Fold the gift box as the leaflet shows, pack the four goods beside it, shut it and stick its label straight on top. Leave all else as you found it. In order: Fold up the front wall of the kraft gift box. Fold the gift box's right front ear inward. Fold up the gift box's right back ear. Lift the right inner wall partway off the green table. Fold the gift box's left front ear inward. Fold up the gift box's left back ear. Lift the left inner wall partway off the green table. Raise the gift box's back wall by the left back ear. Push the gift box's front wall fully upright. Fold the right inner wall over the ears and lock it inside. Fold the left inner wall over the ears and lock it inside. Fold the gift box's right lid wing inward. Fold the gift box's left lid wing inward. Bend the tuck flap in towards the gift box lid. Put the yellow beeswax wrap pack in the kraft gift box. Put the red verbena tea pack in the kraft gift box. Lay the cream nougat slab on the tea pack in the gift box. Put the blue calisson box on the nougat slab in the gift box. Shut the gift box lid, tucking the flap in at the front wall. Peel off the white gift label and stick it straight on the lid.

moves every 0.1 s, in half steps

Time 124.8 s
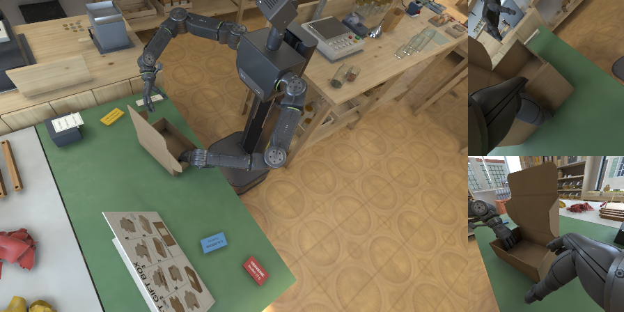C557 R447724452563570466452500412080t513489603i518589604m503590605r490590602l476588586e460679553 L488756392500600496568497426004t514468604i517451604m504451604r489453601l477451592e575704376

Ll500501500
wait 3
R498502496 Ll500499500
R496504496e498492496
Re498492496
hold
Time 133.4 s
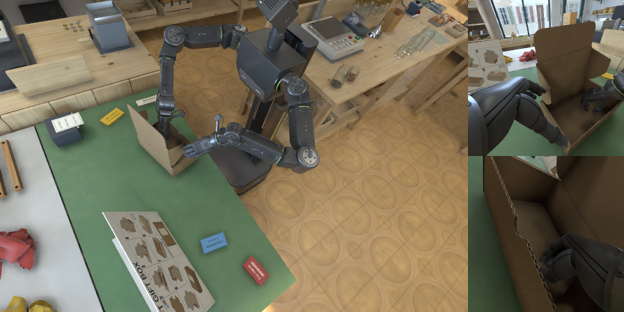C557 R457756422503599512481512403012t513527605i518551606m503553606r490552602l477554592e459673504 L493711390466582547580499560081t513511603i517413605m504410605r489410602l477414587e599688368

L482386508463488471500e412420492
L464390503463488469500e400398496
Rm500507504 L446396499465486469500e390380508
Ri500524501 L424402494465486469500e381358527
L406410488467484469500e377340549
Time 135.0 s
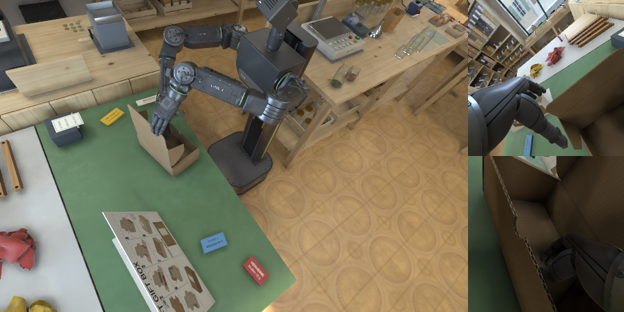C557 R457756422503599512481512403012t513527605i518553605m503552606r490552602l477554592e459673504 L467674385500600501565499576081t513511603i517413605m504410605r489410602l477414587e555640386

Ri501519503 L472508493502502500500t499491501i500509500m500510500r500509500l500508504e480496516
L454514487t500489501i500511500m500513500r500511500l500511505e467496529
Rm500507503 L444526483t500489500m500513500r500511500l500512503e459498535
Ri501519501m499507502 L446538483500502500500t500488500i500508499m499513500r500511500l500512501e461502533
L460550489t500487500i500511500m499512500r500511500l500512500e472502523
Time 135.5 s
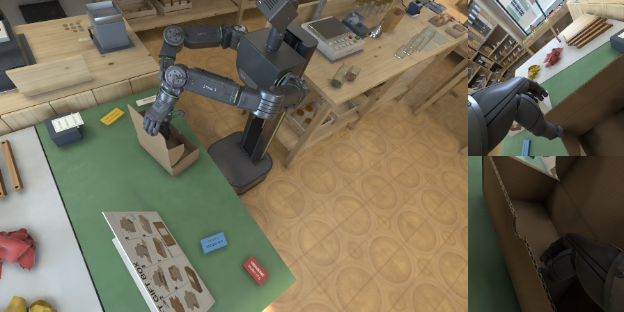C557 R457756422503599511480512403012t513527605i518553606m503552606r490552602l477554592e459673504 L460677384501600502566498575058t513497604i517426605m504427605r489425603l477430592e550640391

Ri501518502 L478560492t500486500i500512500m500512500r500511500l500510499e486502510
Ri501518502 L490562496t500488500i500512500m500511500r500512500l500504500e494506500
L496556498t500491500i500505500m500505500r500507500l500503500
Ri501518502 L498540498t500497500i500505500m500504500r500506500
Lt500497500
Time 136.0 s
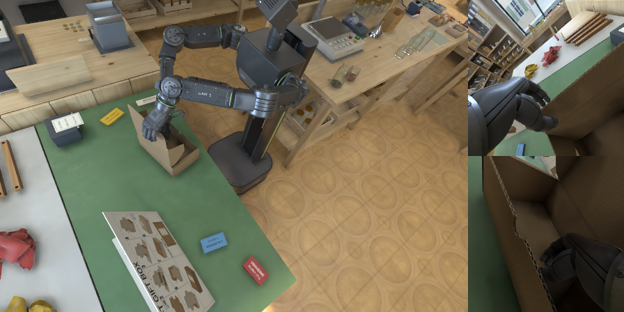C557 R457756422503599511481512403012t513527605i517553605m503552605r490552602l477554592e459673504 L457687383501600501566499575029t513482604i517439605m503440605r489438603l477439592e548642391

Ri501517503m500507503 Lt500497500i500503500r500503500
Lt500501500i500501500
Lt500499500
hold
Rm500507502
Ri501516502
L500502496
Rm500506502
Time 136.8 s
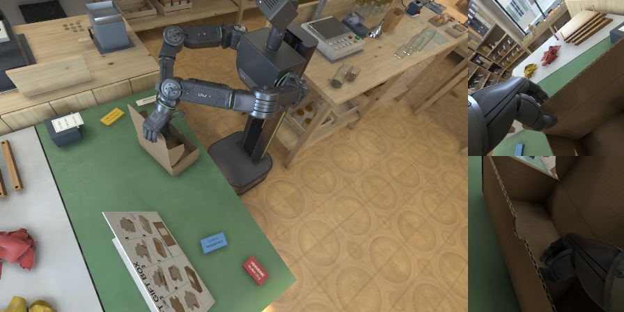C557 R457756422504599511480512403012t513527605i518552606m503553606r490552602l477554592e459673504 L457689383500600501566499575025t513480605i517442605m503442605r489442603l477439592e548642391

hold
hold
hold
Lt500496500i500504500m500503500r500505500l500504500
Rm500505502 Lt500495500i500505500m500504500r500506500l500505500
Ri502515503 Lt500495500i500505500m500505500r500506500l500505500
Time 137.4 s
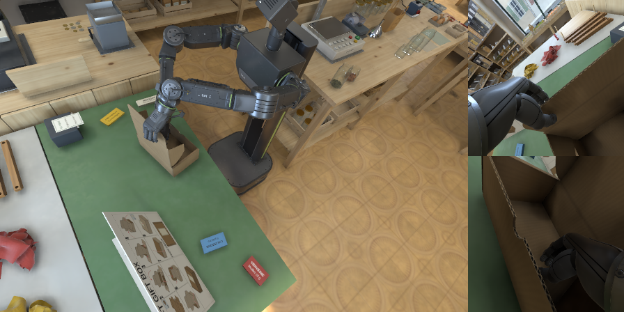C557 R457756422503599511480512403012t513527605i518552605m504552605r490552602l477554592e459673504 L457689383500600501566499575018t513476605i517446605m503444605r489446603l477443592e548642391

Lt500496500i500505500m500505500r500506499l500505500
Rm499505502 Lt500496500i500505500m500505500r500506500l500505500
Lt500495500i500505500m500505500r500506500l500505500
Lt500495500i500506500m500505500r500505500l500505500
Lt500495500i500506500m500505500r500506500l500505500
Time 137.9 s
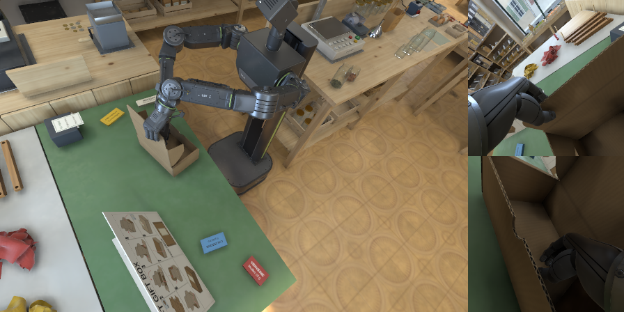C557 R457756421504599511480512403012t513527605i518552606m503553605r490552602l477554592e459673504 L457689383500600501566499575006t513471605i517453606m503452605r489454602l477450592e548642391

Rm500504502 Lt500495500i500506500m500505500l500505500
Ri501516503 Lt500500499m500505500l500505500
Lt500497499i500502499m500500499l500506500
Ri501516502m500503502 Lt501491497i500504498m500500499r501503499
Rm500503501 Lt501484495i500506497m500501499r501503499
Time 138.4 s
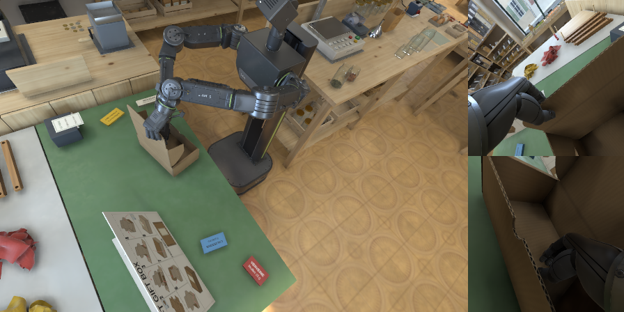C557 R457756421504599511480512403012t513527605i518551606m503553606r490552602l477554592e459673504 L457689383500600501567499575001t513470605i517458605m503455604r489458603l476458592e548642391

Rm500502501 Lt502482493i500505497m500502499
hold
Ll501502499
L500502500498500502500t501484494
L502502502494500506500
Rm500502501 L504502506488498510500
L508504508478498518500
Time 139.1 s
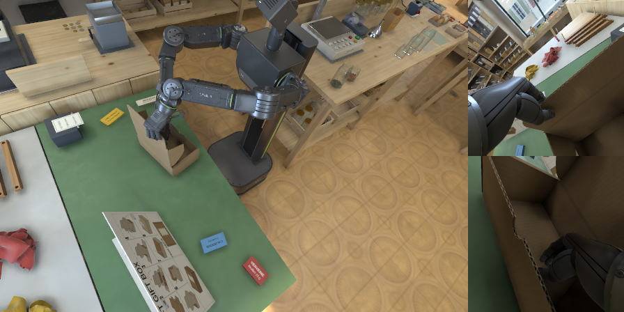C557 R457756421503599511481512403012t513527605i518551605m503553605r490552602l477554592e459673504 L458689383498600499567502575000t513469605i518459605m503457604r489458603l476458592e549641390

Rm500501501 L510506510473498525500
L508510508467500529500
L502514504465500531500e514484500
L496522496465500533500e504494502
Rm500500501 L490532488465500533500e494506502
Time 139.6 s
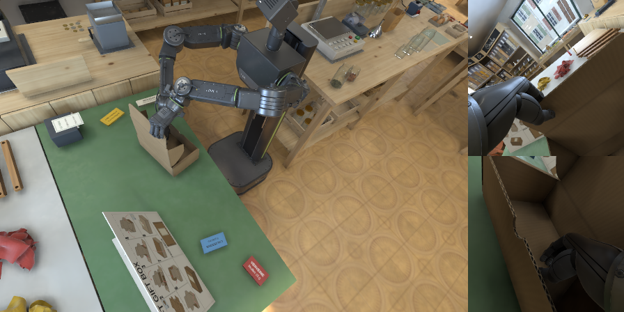C557 R457756422503599511480512403013t513527605i518552605m503553605r490552602l477554592e459673504 L458689384482596480564527572000t513470605i518459605m503457604r490458603l476457592e553637389

Rm500499501 L484544482463500533500e484522500
L480556478465500531500i499506497r500503498l501502499e474536501
Ri501514502 L475568475469500529500e468546501
Rm500499501 L475572473473500527500
Ri501514502 L475576475476500523500
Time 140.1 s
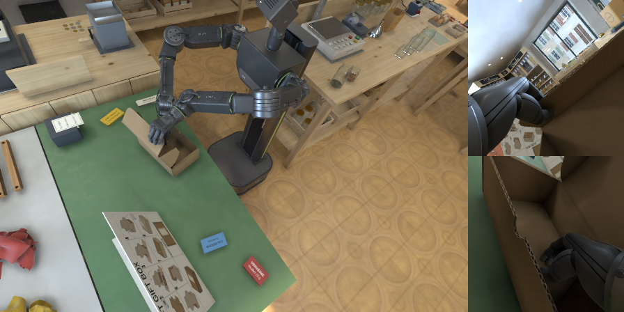C557 R457756422503599511480512403012t513527605i518552605m503552605r490552602l477554592e459673504 L455696380462582457555557561000t512468604i517457606m503456604r489457602l477457592e549642390

Ri501514502 L475576475478500520500
Ri501514503m500500501 L477576476482500516500e470574497
L480576478486500512500e476586491
L482576482490500508500e482590488
L486570484494500506500i500509496r501504498e490582488
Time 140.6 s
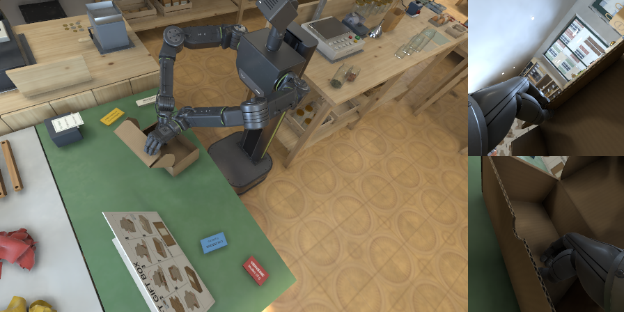C557 R457756421503599511481512403011t513527605i518551605m503550605r490552602l477554592e459673504 L450707375453570447547571553001t513467604i517454606m503453605r488454603l477458591e544656389

L492554490e492562492
Rm500502501 Le496534496
L502524502
Ri501516503m500503501 L502518506504500498500
Ri501516503
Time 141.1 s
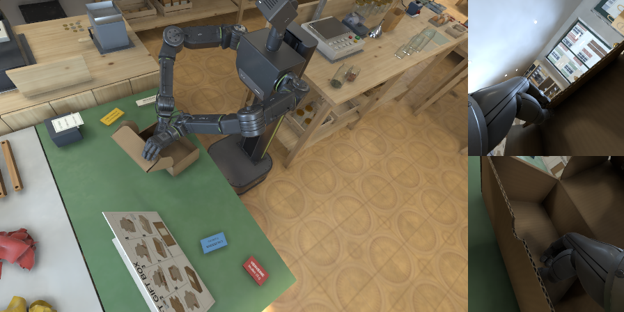C557 R457756421504599511481512403010t513527605i518551605m503550605r490552602l477554592e459673504 L448712373451567445545574550002t513466603i518452607m503451606r488452604l477458592e543663388

Ri501516503 L502516506
Ri501517503m500503502
L504508508t501492497i499507498m500505498r501504498
Rm500504502 L510484512508498492500t500498500i500502500m500501500r500501500l500501500
Rm500504501 L516458518512498490500t500501500i500499500m500499500r500499500l500499500
